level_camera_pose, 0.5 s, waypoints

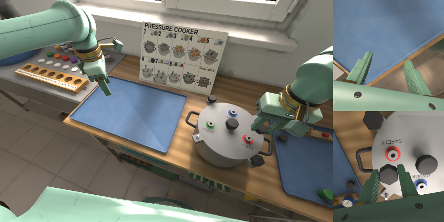R 290 354 190, -1 100 0, -95 -1 32, 32. L -222 342 361, 1 100 1, 31 1 -95, 56. Base. Head 8 54. Camera 1315, 0 81 59, 100 0 0
R573588297499600500405499532032 L445585340501600501531501405056 B500500500 E500500

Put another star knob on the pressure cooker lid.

R538583300499600500407499464000 L444585340501600501532501405056 B500500501
